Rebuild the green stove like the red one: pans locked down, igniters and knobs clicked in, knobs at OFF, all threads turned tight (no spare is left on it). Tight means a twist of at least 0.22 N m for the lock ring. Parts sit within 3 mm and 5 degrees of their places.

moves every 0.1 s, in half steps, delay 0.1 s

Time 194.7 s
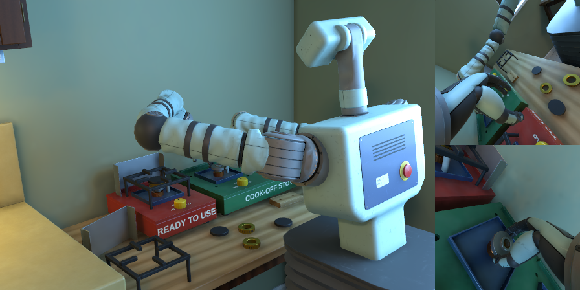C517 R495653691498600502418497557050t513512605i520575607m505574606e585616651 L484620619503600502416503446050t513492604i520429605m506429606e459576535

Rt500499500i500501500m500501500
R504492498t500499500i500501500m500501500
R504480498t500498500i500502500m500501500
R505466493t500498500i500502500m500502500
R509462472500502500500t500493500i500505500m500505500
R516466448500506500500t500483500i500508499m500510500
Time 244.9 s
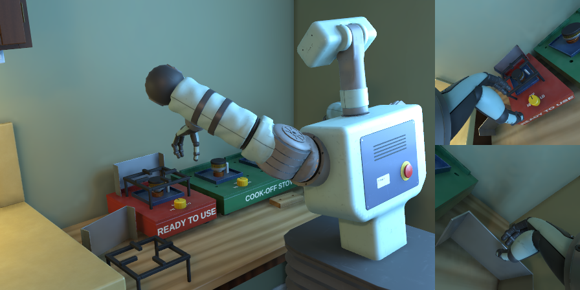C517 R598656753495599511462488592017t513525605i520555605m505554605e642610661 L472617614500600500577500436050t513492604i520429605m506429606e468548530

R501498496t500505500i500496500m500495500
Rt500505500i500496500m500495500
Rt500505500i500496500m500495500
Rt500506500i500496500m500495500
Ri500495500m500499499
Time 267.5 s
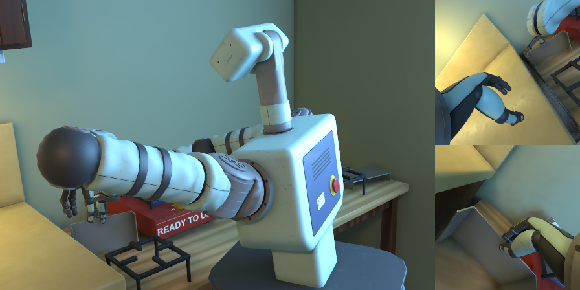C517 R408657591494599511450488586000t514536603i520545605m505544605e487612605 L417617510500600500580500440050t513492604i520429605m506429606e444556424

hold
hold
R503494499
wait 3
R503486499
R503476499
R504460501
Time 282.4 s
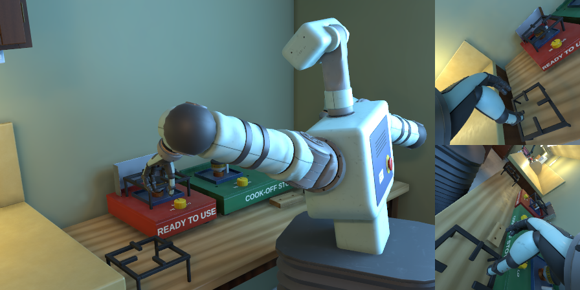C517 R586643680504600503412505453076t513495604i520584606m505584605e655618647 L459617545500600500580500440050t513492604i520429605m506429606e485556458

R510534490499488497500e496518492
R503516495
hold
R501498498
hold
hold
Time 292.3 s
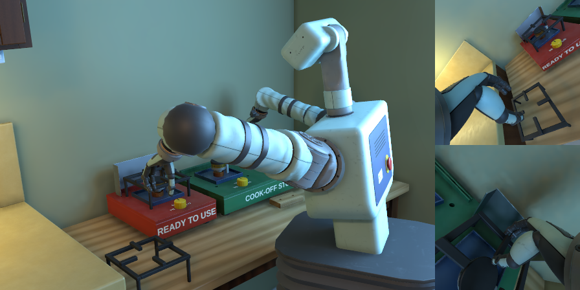C517 R528644739509599488436515575046t514510605i521569605m505569605e594611679 L459617545500600500580500440050t513492604i520429605m506429606e486556458

R506464495t500498500i500502500m500501500
R528458488505502503500t500495499i500505500m500505500
R552460480512504508500t500491499i499510500m500510500
R578472471514504512500t500494500i499507500m501507500e611502486
R595486463516504516500t499497500i499502500m501503500e628510471
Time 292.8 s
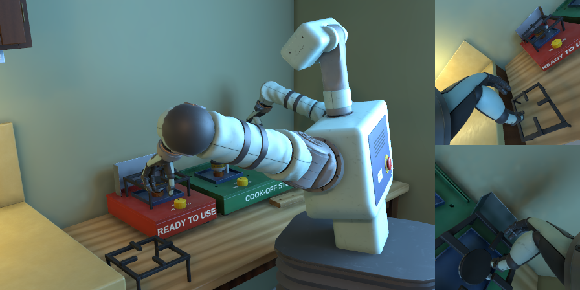C517 R534636737506599492437510577058t513504604i521575605m504574605e603608679 L459617545500600500580500440050t513492604i520429605m506429606e486556458

R601494462518506517500t500501500i500497500m501498500e626520457
R601500462517506514500t500502500e613538444
R601504462517506514500
R601504462520506514500
R602506463520506514500
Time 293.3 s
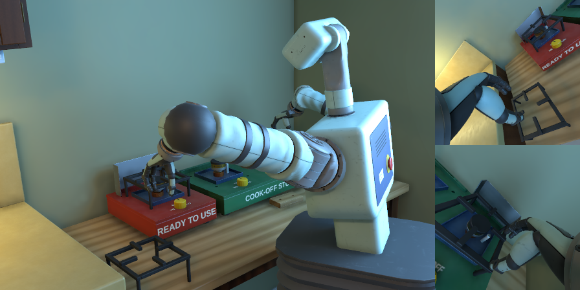C517 R560636728492599509441488579061t513503604i520576605m505576605e635617665 L459617545500600500580500440050t513492604i520429605m506429606e485556458

R602510463518506512500
R602512463520508514500e555562395
R602514463520508514500e543560387
R601518465520506514500e534552383
R600520464521506512500e525542382
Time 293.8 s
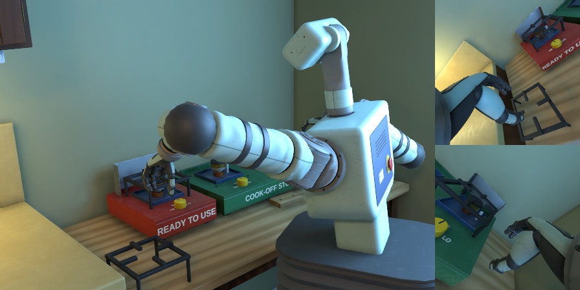C517 R587638718480594529449465578060t513503604i520576605m506576605e653633637 L459617545500600500580500440050t513492604i520429605m506429606e485556458

R600524464519506511500e517532383
R599526465519506511500
R596530466521506512500
R594534465521506512500e496512403
R593538467521506512500e481518417
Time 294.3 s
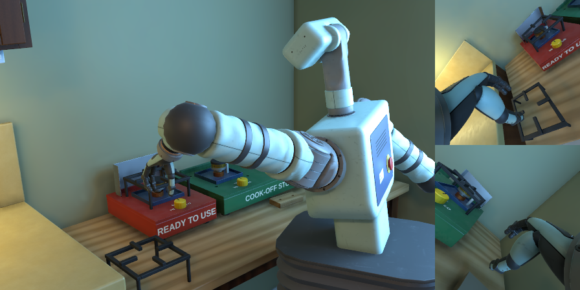C517 R613645709472583548458444572060t513503604i520576605m506576605e657641605 L459617545500600500580500440050t513492604i520429605m506429606e485556458

R590542467519506511500e463530434
R585552471519506511500e445544453
R577560472520506509500e436550473
R558562479517504507500
R538560487513502506500
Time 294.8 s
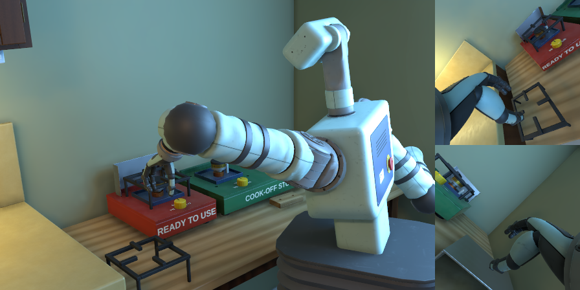C517 R637659701467569565469427561060t513503604i520576605m506576605e645651589 L459617545500600500580500440050t513492604i520429605m506429606e485556458

R519548494509502504500
R508532496
R503516499
R500502500500500500500
hold
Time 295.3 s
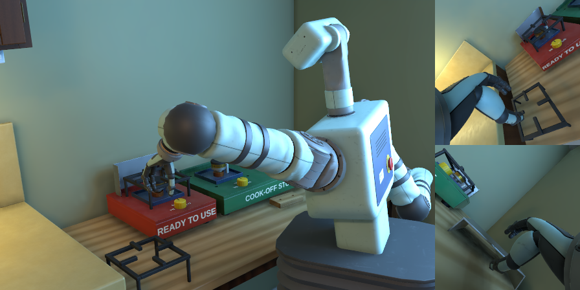C517 R643670699466563570472422556060t513503604i520576605m506576605e637656591 L459617545500600500580500440050t513492604i520429605m506429606e485556458

hold
R503498499
hold
R497498498502498501500t500507500i500494500m500494500
R489500495502494501500t500513500i500489500m500489500
R478502490502488501500t500513500i500488500m500488500
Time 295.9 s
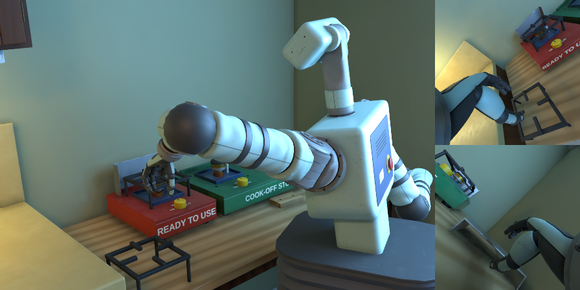C517 R642670699465562570472421555054t513506604i520573605m506573605e637657591 L459617545500600500580500440050t513492604i520429605m506429606e485556458

R462506484502482501500t500504500i500498500m500498500
R454508483500478500500t501517497i499492499m500492498
R451506486500476500500t500502500i500496500m500496500
R453506495500478500500i500498500m500498500
R459508503500482500500t501513497i499492498m500492498
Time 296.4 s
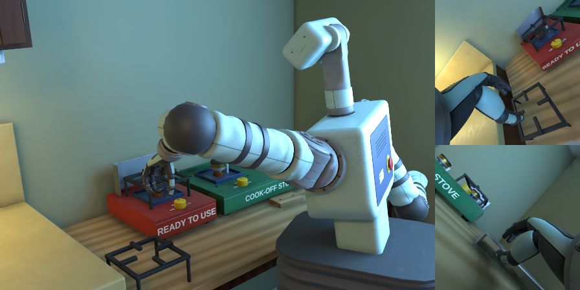C517 R630673695452561563462421549028t513521604i520561605m506561605e636657591 L459617545500600500580500440050t513492604i520429605m506429606e485556458

R464506510499486502500t500499500i500499500m500499500
R468500515499490502500t500511498i500494499m500494499
R472498510500490500500t499492502i501503501m500503502
R477498499500490500500m500503501
R479498488500492500500
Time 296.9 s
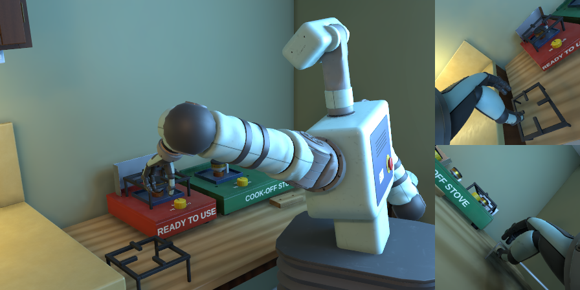C517 R620674697445561557457421544022t513524604i520558605m506558605e636658596 L459617545500600500580500440050t513492604i520429605m506429606e485556458

R481496485500492500500
R482496483500492500500
R482498483500494500500t501499500
R487498487500496500500t501499500
R494496491
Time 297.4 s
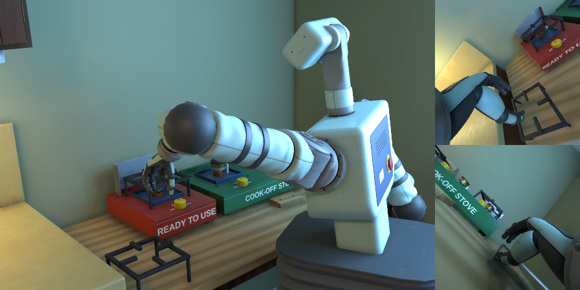C517 R615674693442562553454421541030t512518605i520560605m506561605e636658594 L459617545500600500580500440050t513492604i520429605m506429606e485556458

R505498496500504500500
R521498502500512500500t502499500
R538498509500520500500t501500500
R553498519500528500500
R560496526502534501500t499501500
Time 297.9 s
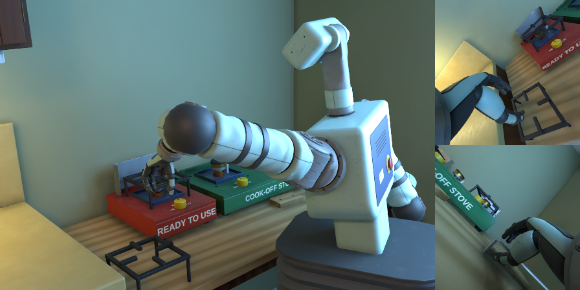C517 R620674694448562559459421546031t513517605i520560605m506561605e635658591 L459617545500600500580500440050t513492604i520429605m506429606e485556458

R560498526502538501500
R552498523500534500500
R541496518500528500500e505498493
R525496510500518500500e510494492
R512498503e503496495
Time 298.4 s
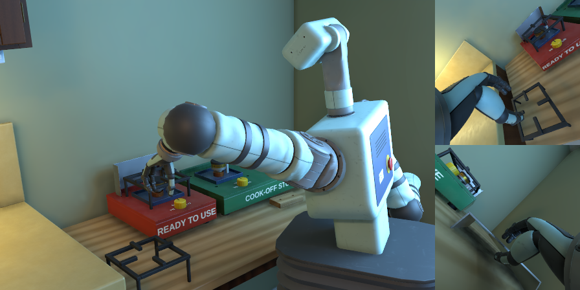C517 R634674701467561571474421556030t512518605i520560605m506561605e632659591 L459617545500600500580500440050t513492604i520429605m506429606e485556458

R503498499500502500500
hold
hold
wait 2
R501500503
hold
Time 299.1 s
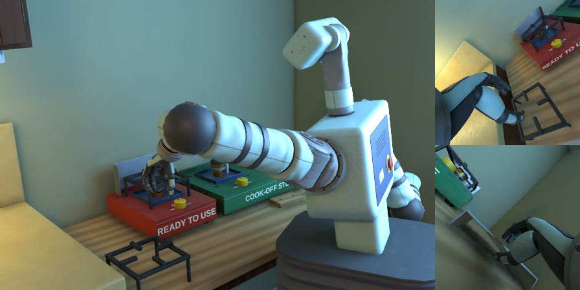C517 R635674701468562572475421556030t512518605i520560605m506561605e633659590 L459617545500600500580500440050t513492604i520429605m506429606e485556458

R501500503
R502498501
hold
hold
R499496502
